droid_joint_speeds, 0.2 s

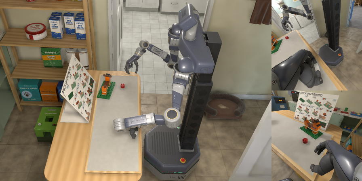R joints 95 21 -83 119 55 -85 4, 388 -167 922, -11 47 -87, 97 23 0, 42, tips 15 18 124, 24 75 125, 6 75 125, -10 40 66, -22 39 59. L joints 71 74 -96 63 108 -104 -102, 351 406 876, -30 7 -95, 23 97 0, 15, tips 17 -25 107, 18 -67 108, 6 -44 66, -10 -40 59, -21 -40 53. Torso joints 593. Base. Camera 398 1503 2253, -2 -74 -67, -100 -1 4

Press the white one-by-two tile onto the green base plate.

[0.01, -0.01, -0.01, -0.01, -0.01, 0.00, -0.01, 0.56, 0.000, 0.000, 0.000, 0.000, 0.000, 0.000, 0.000, 0.000, 0.000, 0.000, 0.000, 0.000, 0.000, 0.000, 0.000, 0.08, 0.09, 0.10, 0.29, 0.30, 0.20, 0.70, 0.99, 0.000, 0.000, 0.000, 0.000, 0.000, 0.000, 0.000, 0.000, 0.000, 0.000, 0.000, 0.000, 0.000, 0.000, 0.000, 0.002, 0.000, 0.000, 0.00]
